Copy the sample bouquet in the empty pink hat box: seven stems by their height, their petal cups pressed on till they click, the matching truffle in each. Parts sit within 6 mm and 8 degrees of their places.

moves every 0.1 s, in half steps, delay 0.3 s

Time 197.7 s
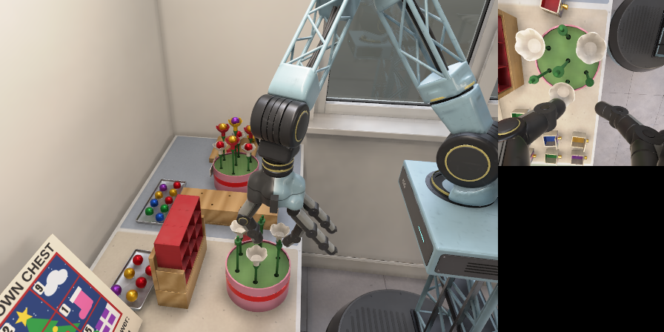C533 R514634396499600500599501486040t500466676i530624658m500530678r470621660e572507478

R375494540500550496500m500501500e448538491
R375498540500554498500e446540489
R375500542498556500500
R375502542498558500500
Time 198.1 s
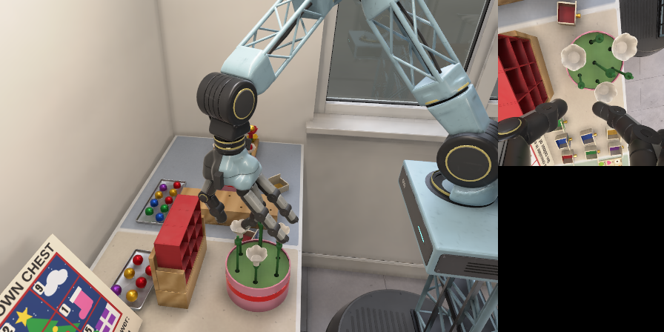C533 R491629403503600498591497459035t500469676i530623659m500527678r470620661e564513480

R375504542498558500500
R375508542498556500500
R377512544498554500500
R379522546498548500500e438570485
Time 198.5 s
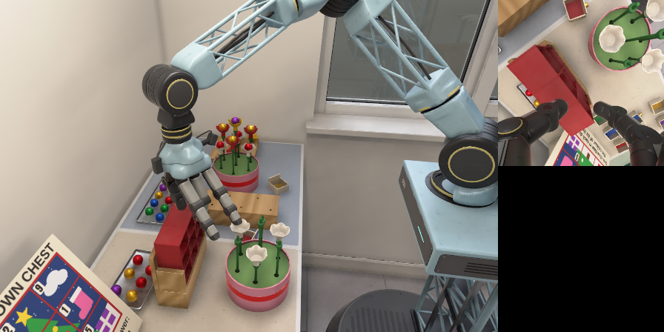C533 R465628412505600495568493427035t500469676i530625657m500528678r470623659e552522478

R387536544498538502500e438578487
R409562536
R437576527
R466572515502498504500
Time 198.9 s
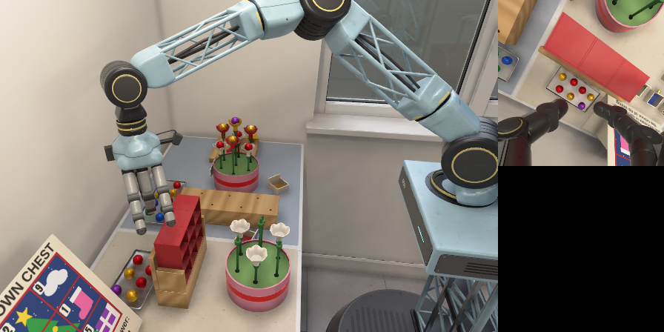C533 R440631420505599491535490407035t500469676i530625657m500528678r470623658e539536474

R486554508502496504500
R498528500
hold
R500500500
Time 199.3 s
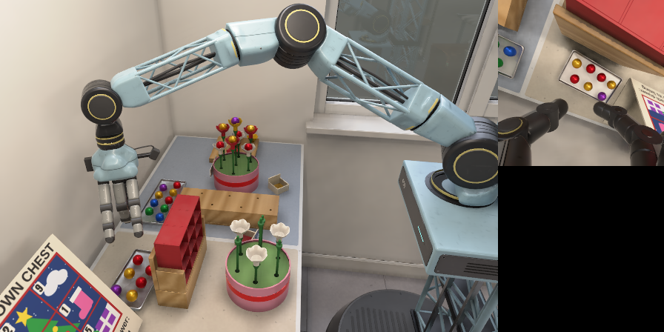C533 R425645426504599490527489404035t500469676i530625657m500528678r470623658e529550472

hold
hold
hold
R502520500
